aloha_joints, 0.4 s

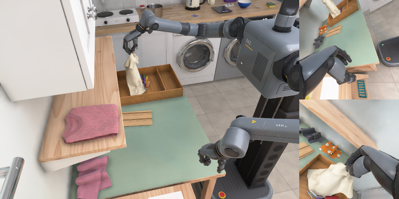R joints 22 65 -5 98 59 -69 16, 632 -452 1110, 9 1 -100, 100 2 9, 0, tips 17 45 121, 24 57 124, 6 56 124, -13 53 121. L joints 12 104 -34 135 96 -41 -27, 393 296 962, -10 19 -98, -43 88 21, 43, tips 17 -17 124, 26 -77 125, 6 -76 125, -13 -40 67. Torso joints 736. Base. Camera 681 720 1699, -9 -76 -64, -99 16 -5
[0.201, 1.809, -0.596, 2.361, 1.676, -0.721, -0.468, 0.45, 0.017, -0.017, 0.124, 0.026, -0.077, 0.125, 0.006, -0.076, 0.125, -0.013, -0.040, 0.067, 0.383, 1.140, -0.084, 1.705, 1.025, -1.198, 0.272, 0.00, 0.017, 0.045, 0.121, 0.024, 0.057, 0.124, 0.006, 0.056, 0.124, -0.013, 0.053, 0.121, 0.736, 0.000, 0.000, 0.000]

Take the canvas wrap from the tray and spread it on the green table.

[0.201, 1.810, -0.596, 2.361, 1.676, -0.721, -0.468, 0.44, 0.017, -0.017, 0.124, 0.026, -0.077, 0.125, 0.006, -0.076, 0.125, -0.013, -0.040, 0.067, 0.353, 1.155, -0.044, 1.797, 1.012, -1.218, 0.333, 0.00, 0.020, 0.061, 0.113, 0.023, 0.044, 0.119, 0.006, 0.052, 0.122, -0.013, 0.053, 0.121, 0.736, 0.000, 0.000, 0.000]
